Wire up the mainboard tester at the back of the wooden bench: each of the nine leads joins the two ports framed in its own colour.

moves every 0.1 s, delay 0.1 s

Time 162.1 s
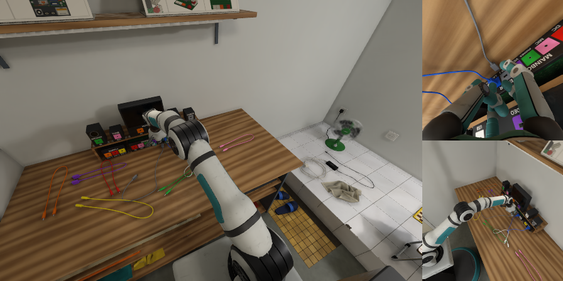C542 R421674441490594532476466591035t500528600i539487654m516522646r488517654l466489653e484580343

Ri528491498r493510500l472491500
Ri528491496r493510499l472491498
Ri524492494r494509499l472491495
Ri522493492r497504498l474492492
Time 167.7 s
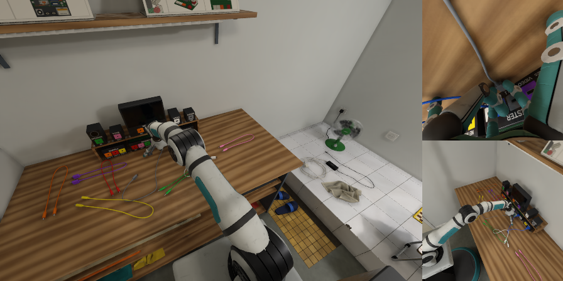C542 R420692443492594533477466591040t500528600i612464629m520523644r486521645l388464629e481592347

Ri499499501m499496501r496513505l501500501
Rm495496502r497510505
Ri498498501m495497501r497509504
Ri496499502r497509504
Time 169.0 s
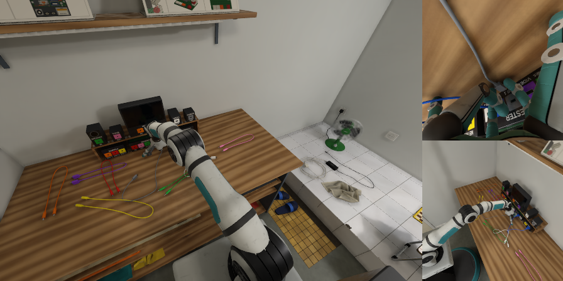C542 R419692442492594534477465591041t500528600i614465628m522519644r483522646l389464630e481592346

R495498500i496499503r509504503l501500501
R498498500i496501503r512498501
Rr505494499
Rr500493498l501501501
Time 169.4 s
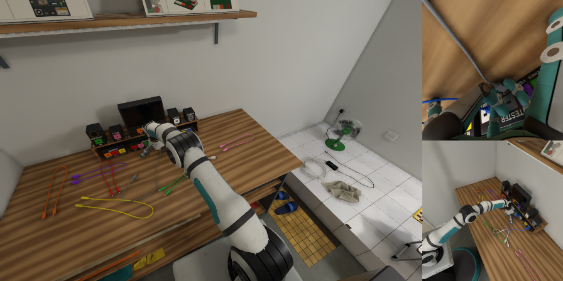C542 R417692442492594534477465591043t500528600i613463628m522519644r487529650l387463628e480594346

Rr496495498
hold
hold
R500499499
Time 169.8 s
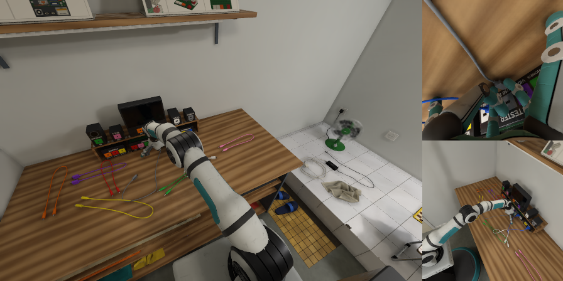C542 R417692442492594533477466591039t500528600i611464629m522519644r487522648l388464629e480594346

R499499498
hold
hold
hold
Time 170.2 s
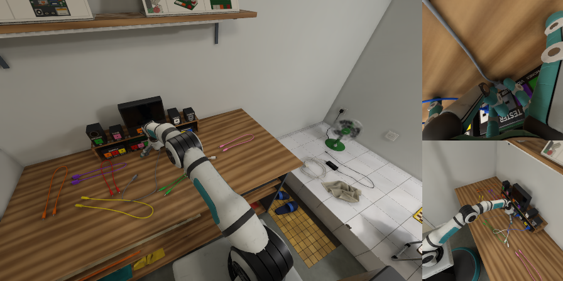C542 R416692441492594533477466591040t500528600i611464629m522519644r486522648l388464629e479594346

Ri501499499
hold
Ri502498499
Ri500499500
Ri499500501
Ri498501501
R501499500500496500500i497502502
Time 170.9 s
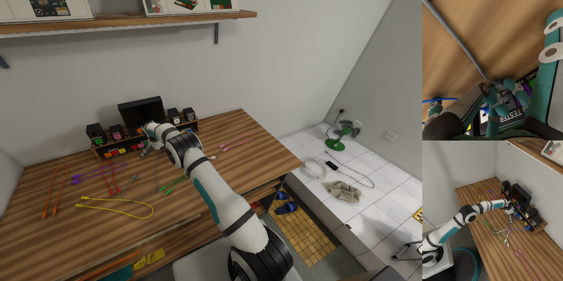C542 R416692441492594533477466591040t500528600i612463629m522519644r486522648l388464629e479594346

R501499501500492500500i495503503
R502499501500490500500i494503504
R503499501500490500500i496502503
Ri501499500
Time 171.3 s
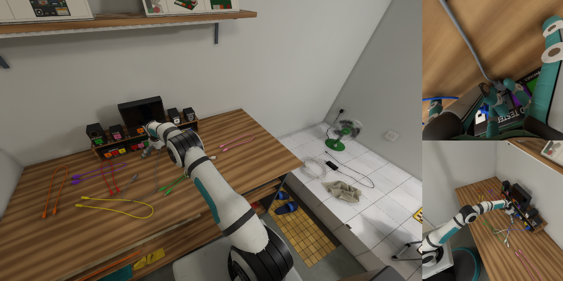C542 R416692442488594532468466588040t500528600i608466632m522519644r486522648l388464629e480593346

R501499499500498500500i505496496
R500499499i506494494
Ri506493493
Ri502498498
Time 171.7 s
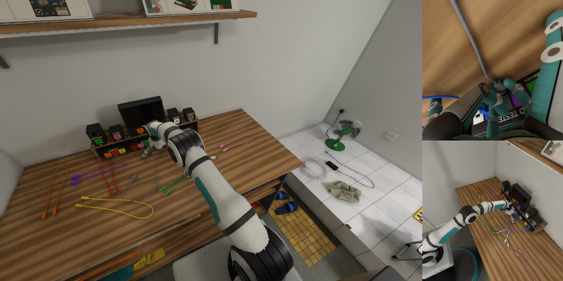C542 R416692442487594531464466587040t500528600i612463629m522519644r486522648l388464629e481593347

Ri501501500r499501500
Ri499503501m488495501r506488498
Rr506487499
Rm489494501
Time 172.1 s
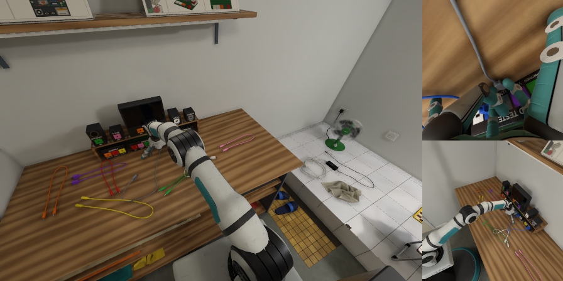C542 R416692442487594532464466587035t500528600i612463629m518518646r487519648l388464629e481593347

Rm488494500r507486497
Rm485496499r510485493
Ri502500499m482498499
Rm479498496
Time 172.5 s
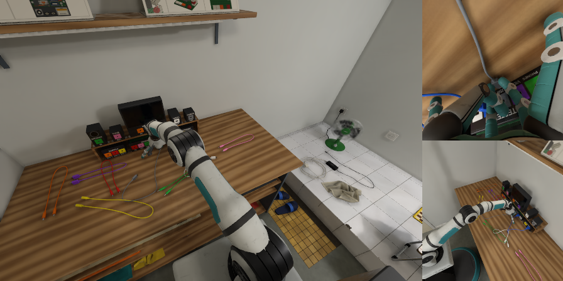C542 R416691442486594532464465586028t500528600i610464630m514513649r486512650l388464629e481593347

Rm476496492
Rm475493488
Rm478492488r514495495
Rm481491489r515498496
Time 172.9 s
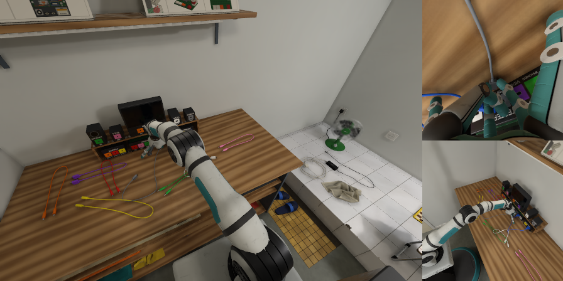C542 R416691442486594532463465586027t500528600i612464629m507515650r482505648l388464629e481593347

R503504498m483491490r515501497
hold
R503503498
R503501498
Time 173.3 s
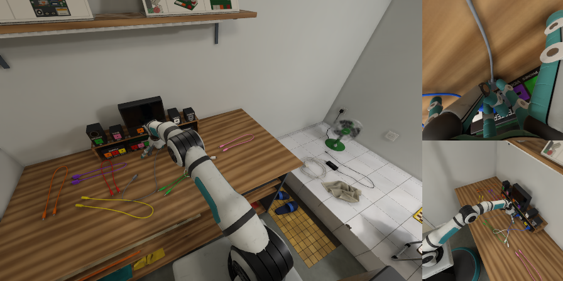C542 R416691442487594532463465586027t500528600i612464629m507515650r482504648l388464629e481593347

R503498497
R503494497
R504488497
R505482496
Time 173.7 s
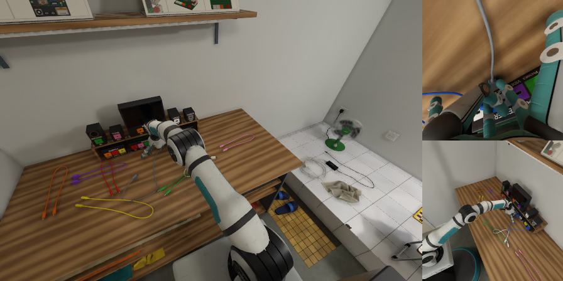C542 R416689441487594532463466587027t500528600i612464629m507515650r481504648l388464629e481591346

R507476496
R509472496
R511469497
R512468497
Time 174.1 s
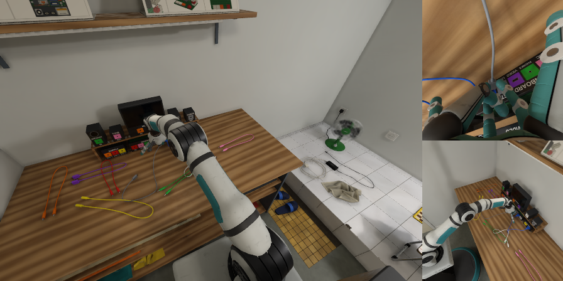C542 R419679440487594532464466587027t500528600i612464629m507515650r481504648l388464629e483583344

R512469497
R511472498
R509479499
R505489499
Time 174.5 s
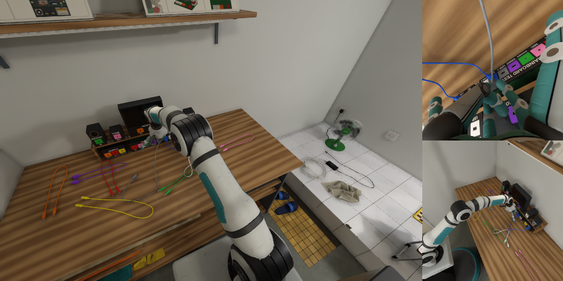C542 R423667439487594532464466587027t500528600i612464629m507515650r481504648l388464629e487574341

R502496499
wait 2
Ri498501501l502501501
Ri484505511l516505511
Ri476508515l524508515
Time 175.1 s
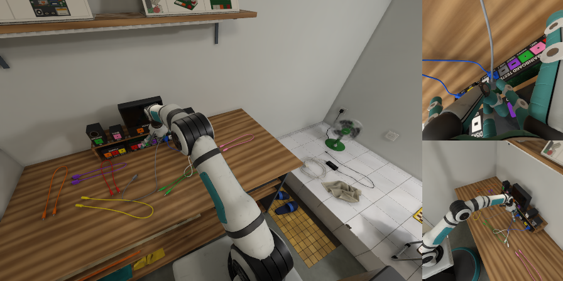C542 R424666439487594531464466587027t500528600i612464629m507515650r481504648l388464629e488573340

Ri475508514l525508514
Ri474508511l526508511
Ri474508508l526508508
Ri479507506l522507506
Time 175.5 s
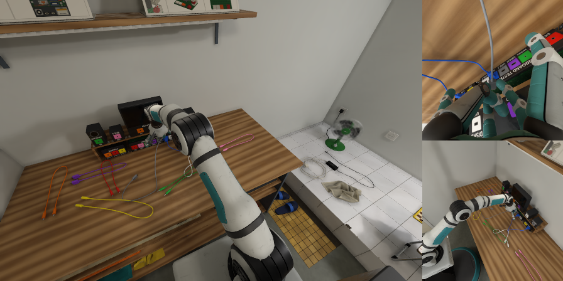C542 R424666439487594532464466587027t500528600i585473645m507515650r481504648l415473645e488573340

Ri481506505l520506505
Ri483506504l518506504
Ri482506503l518506503
Ri481506501l519506501
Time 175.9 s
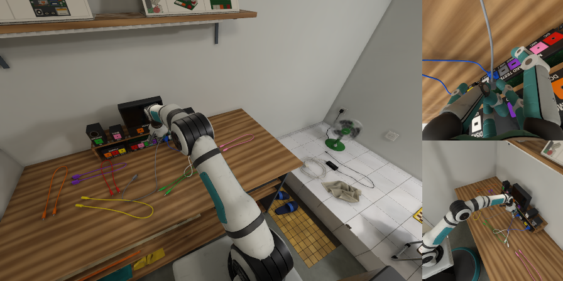C542 R424666439487594532464466587027t500528600i561480652m507515650r481504648l440480652e488573340

Ri481506500l520507500
Ri498500498l502501498
Ri479507495l521507494
Ri483505499l518506498
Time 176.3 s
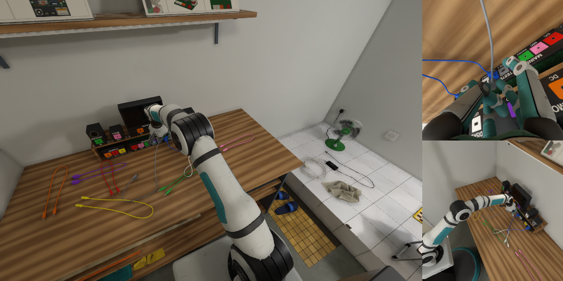C542 R424666439487594532464466587027t500528600i542487654m507515650r481504648l459487654e488573340

Ri486505500l514505500
Ri486504499l513504499
Ri483506496l517505496
Ri482506495l517506495
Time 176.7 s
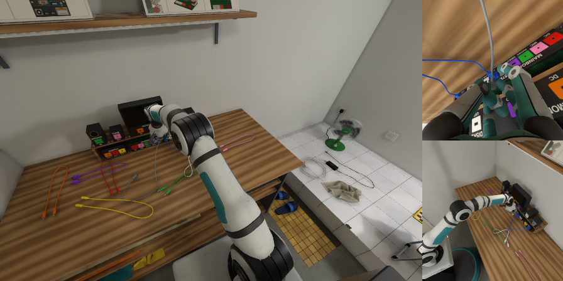C542 R424666439487594532464466587027t500528600i527491652m507515650r481504648l474492652e488573340

hold
hold
Ri495502497l506506496
Ri492503496r517499496l508509495
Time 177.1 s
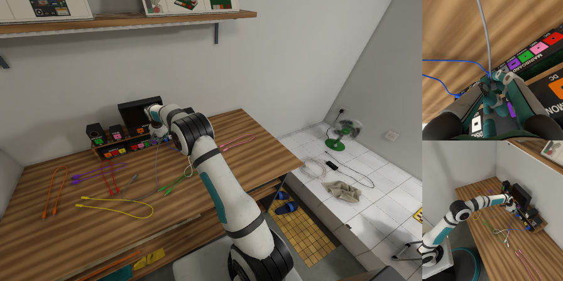C542 R424666439487594532464466587027t500528600i511496648m506515649r480506649l490494649e488573340

Ri490503494l509511493
Ri488504492r517498495l510513491
Ri487504491l512514490
Ri487503491l513515489
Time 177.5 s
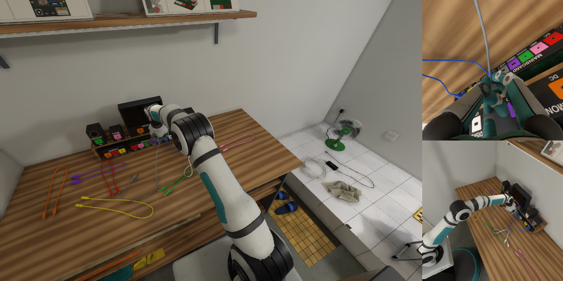C542 R424666439487594532464466587028t500528600i509498647m506516650r480507649l491496648e488573340

hold
hold
R500508492
R498516485500499500500
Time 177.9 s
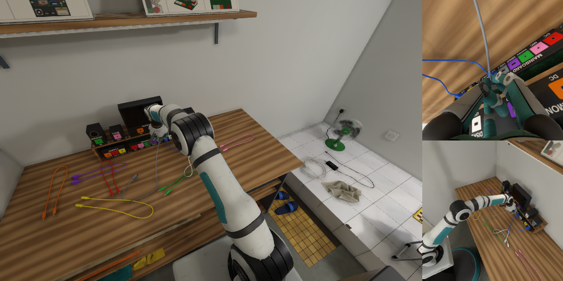C542 R424666439487594532464466587029t500528600i508500646m506518650r480507649l490498647e488573340

R497520482500498500500
R498520482
R498521482500498500500
R497520482
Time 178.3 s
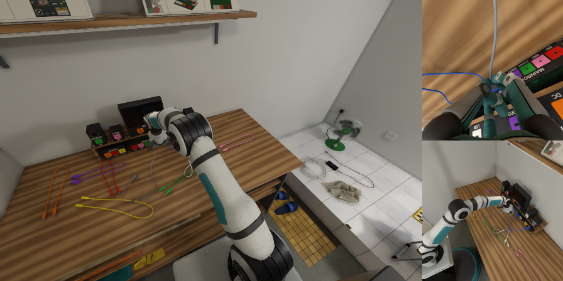C542 R423674432486594531462466586029t500528600i508500646m506518650r480507649l490498647e487571339

R497520482500498501500
R498519483
R501518487
R503516491
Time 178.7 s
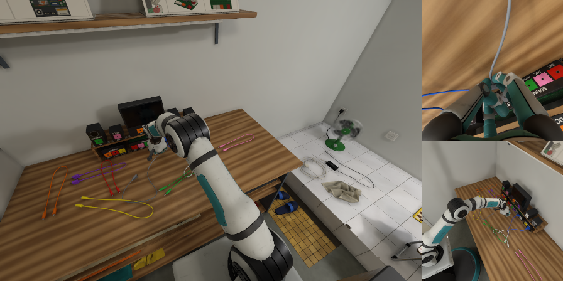C542 R421683425485594531460465585029t500528600i508500646m506518650r480507649l490498647e485571337

R503512495
R503508497
R502504498
hold
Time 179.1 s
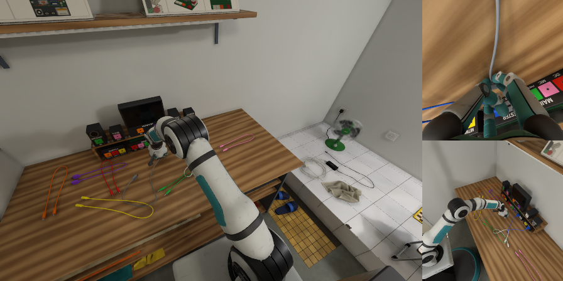C542 R421689423485594531460465585029t500528600i508500646m506518650r480507649l490498647e484572337

hold
hold
Ri499496501m510497498r514513498l504500499
Ri499494502m518498499r511517499l506500498
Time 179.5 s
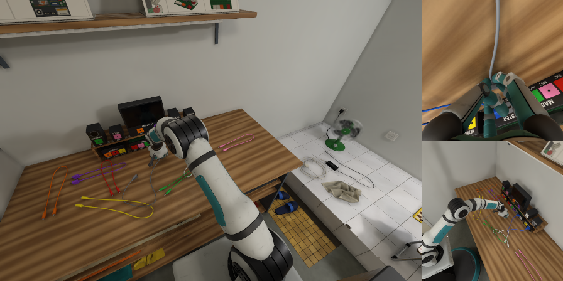C542 R422689422485594531460466585029t500528600i508500646m506518650r480508649l490498647e484573337

Ri498492502m521499499r510520500l507499498
Ri495494500m509499497r512515496l508499497
Ri493498497m493498497r504499497l508499495
Ri491501494m486498498r499489498l509501494
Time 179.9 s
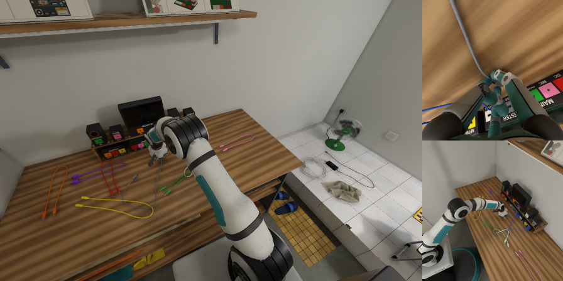C542 R421689422485594531460465585041t500528600i510494649m526514648r496528647l492496648e484572337

hold
hold
Ri497505498m491499500r498491500l500502500
Ri495508496m485499498r498488499l500503499
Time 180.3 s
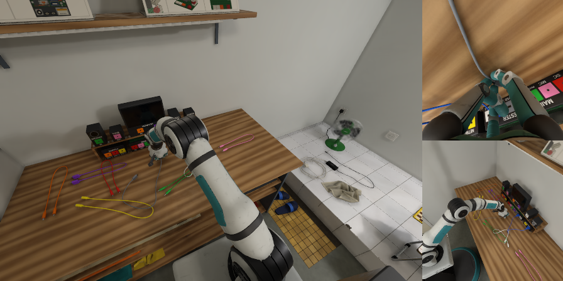C542 R421689422485594531460465585030t500528600i510494648m516514647r491518647l492496647e484572337

Ri493511494m480498497r498486498l501504499
Ri493509494m482497495r502489497l503503498
Ri496506496m490496496r506495497l502501499
Ri500499500m503496499r505502499l501501500
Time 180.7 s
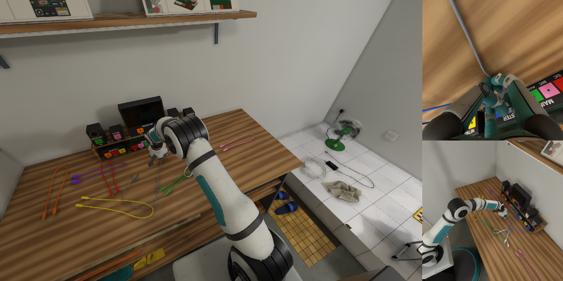C542 R422689422485594531460465585023t500528600i505503644m498514645r486508648l492497647e484572337

R501498500i502495503m510498501r505504499l500501500
R501496499i502495503m511498501r504504499l500501500
R501492499i502495503m508499501r504504499
R501488500i502496502r503503499
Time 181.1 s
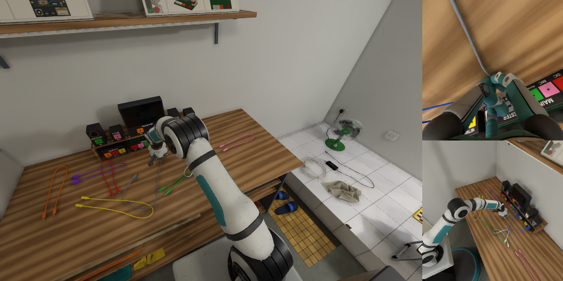C542 R422689422485594531460466585023t500528600i507498647m506513646r490512647l492497647e484572337

R501483500i501499500m502500500r501501500
R501478500r499500500
R501478500i500501499
R501482500
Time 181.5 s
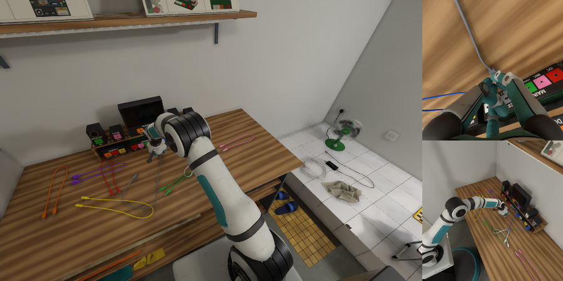C542 R422681422485594531460465585024t500528600i508497647m509513646r491514647l492497647e486569336

R501488500
R501494499
hold
hold
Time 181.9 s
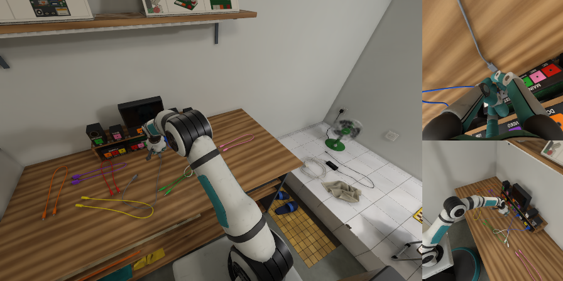C542 R421677422485594531460466585024t500528600i508497647m509513646r490513647l492497647e487567334

hold
Ri511497501m507510500r493510500l489496501
hold
Ri517495505m508511500r493510500l484495504
Ri526491508l474492508
Ri526491506l473492506
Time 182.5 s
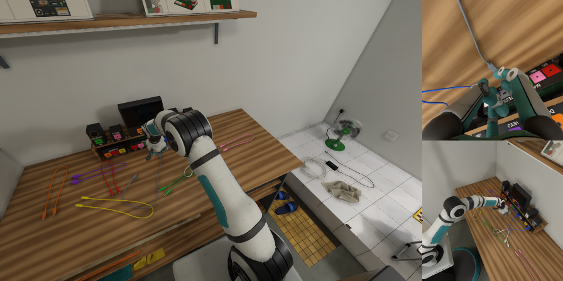C542 R421677422485594531460466585038t500528600i518494648m515521646r484522646l482494648e487567334

Ri527491504m501501500l473491504
Ri528491500l472491500
Ri528491498l472491498
Ri528491496l472491496
